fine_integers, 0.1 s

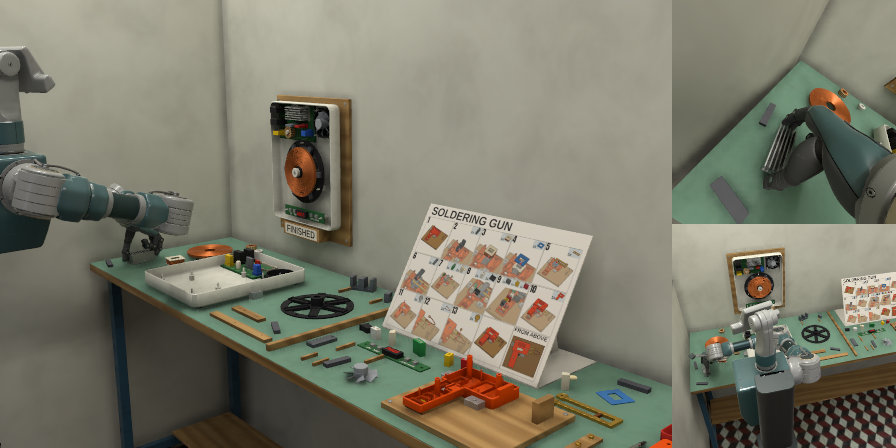R 468 261 23, -2 21 -98, 99 15 1, 87, tips 15 -4 124, 24 98 125, 6 98 125, -10 40 66, -21 39 60. Base. Camera -443 -1816 605, 61 76 -22, 78 -63 -1
46802,26097,2317,-19456,-22537,-2176,8739,1498,-425,12449,2373,9821,12526,597,9807,12504,-999,4010,6601,-2143,3881,5984,0,0,0

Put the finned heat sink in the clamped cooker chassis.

46796,26106,2284,-19466,-22543,-2181,8449,1497,-225,12449,2373,9521,12526,597,9507,12504,-1005,3981,6596,-2112,3882,6015,-7,6,3
